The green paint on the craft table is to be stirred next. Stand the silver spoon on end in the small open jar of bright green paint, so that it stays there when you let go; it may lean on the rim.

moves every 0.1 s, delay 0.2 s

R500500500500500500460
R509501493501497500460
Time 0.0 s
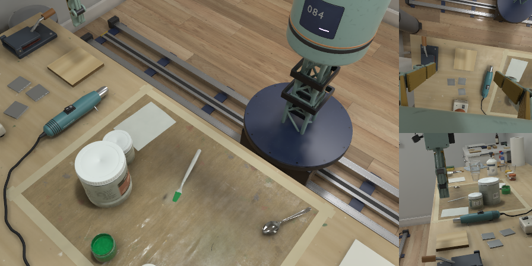C554 R406659467500600500577500437176e488492486

R522502481503492499460
R533502471505488499460
R538503468505486499460
R541504467505484499460
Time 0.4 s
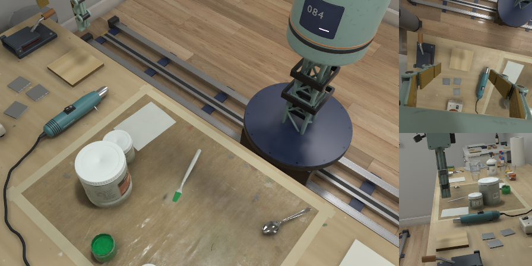C554 R412659462501600503582501443143e490490483

R540504467505484499460
R540503466505484498460
R540504467505483498467
R540505467505483498500
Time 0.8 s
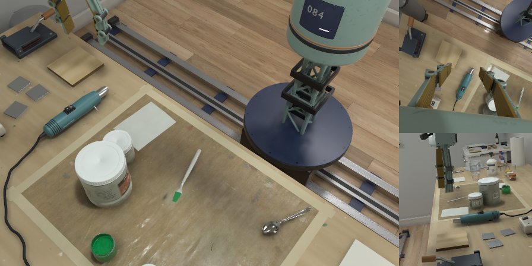C554 R430661447499599510593505465086e498486469

R540505467504483498500
R540505467503482499500
R540505467503482499500
R540505466504481499500
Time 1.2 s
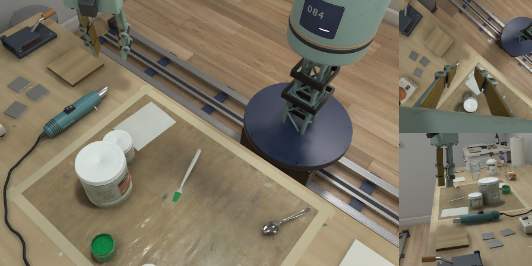C554 R447663433496598517599506491060e508484455

R539506466504481499500
R540507467503481499500
R540507467502480499500
R540507467502480499500
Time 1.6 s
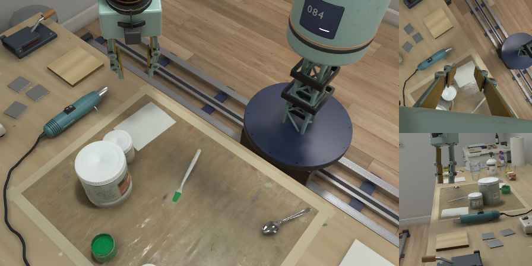C554 R465665418489597521598506521060e519482441

R539508467502480499500
R539508467502479499500
R539508467502479499500
R540509467501479499500
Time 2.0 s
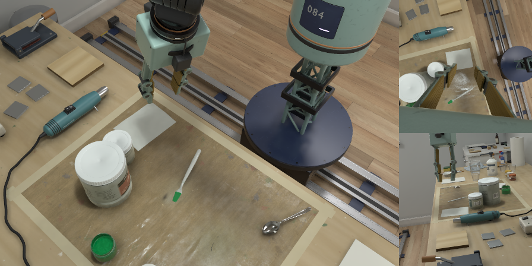C554 R482669403482596521586505551060e531482427

R540509467501479499500
R539509467501479499500
R539510467501478499500
R539511467500478499500
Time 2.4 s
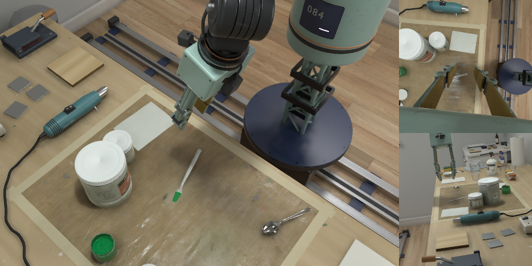C554 R498672390476595518568503573060e545484415

R539512467500478499500
R539513468500478498500
R539513467500477498500
R538513468499477498500
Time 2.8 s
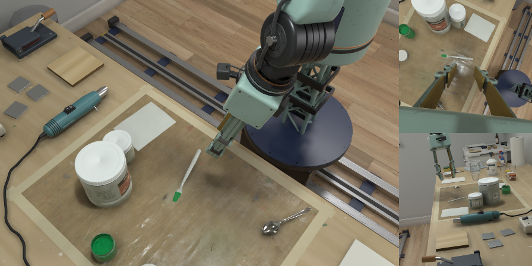C554 R517678374470595511535500594060e559487404

R538515468499477498500
R538517468499477498500
R538517467499476497500
R537518468499476497500
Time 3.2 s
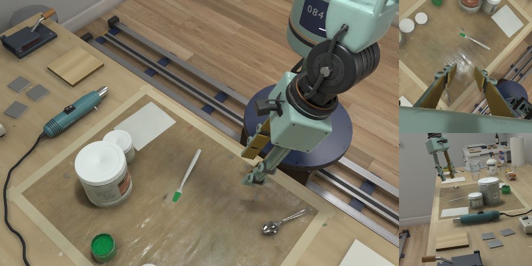C554 R535684359469595501500499600060e571491396

R535519469499476497500
R531518473499479497500
R524515479499483497500
R514510485499488497500
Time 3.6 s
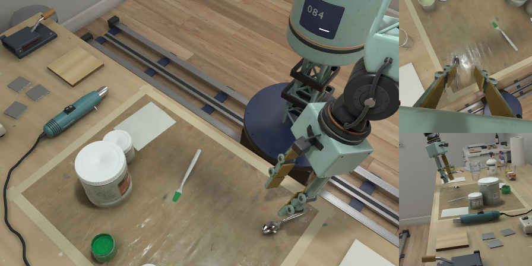C554 R551692346473596492465498594060e581497388

R505503493
R499499498
hold
hold
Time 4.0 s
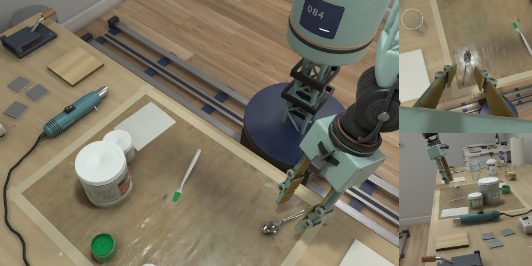C554 R557696341476596489452499588060e584501384

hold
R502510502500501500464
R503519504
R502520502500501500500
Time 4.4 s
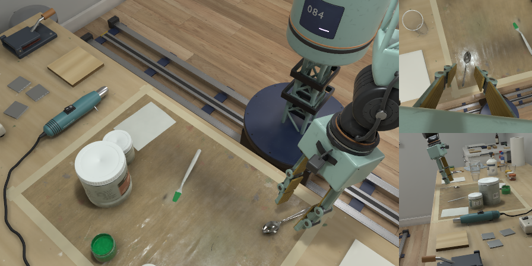C554 R556696341477597488452500588060e583501384

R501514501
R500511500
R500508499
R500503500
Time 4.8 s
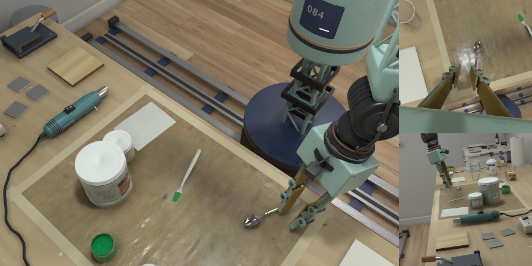C554 R557703342477597488453500588033e583507380

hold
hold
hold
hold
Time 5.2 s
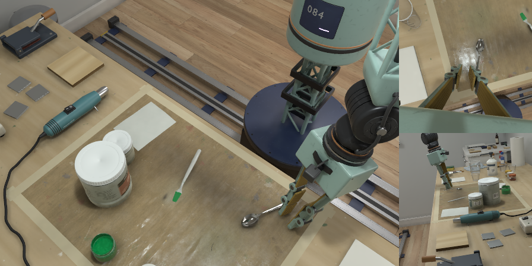C554 R557705342477597488453500588024e582509379

R499498500500500500507
R498487501
R496476502
R486477505500501500500
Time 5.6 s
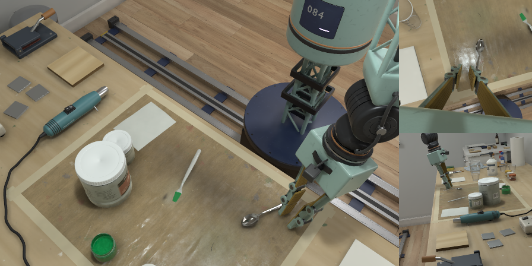C554 R557705342477597488453500588025e582509379

R477488508
R475504508500501500500
R480514508500501500500
R488519503
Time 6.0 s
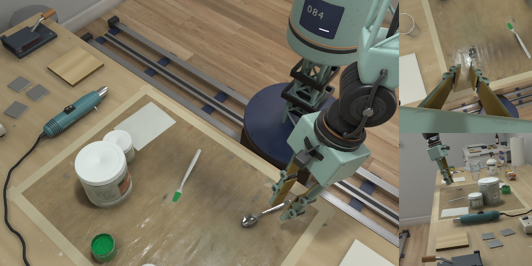C554 R551697344477597488454500589031e579501385

R496517501
R500513500
R500509499
hold
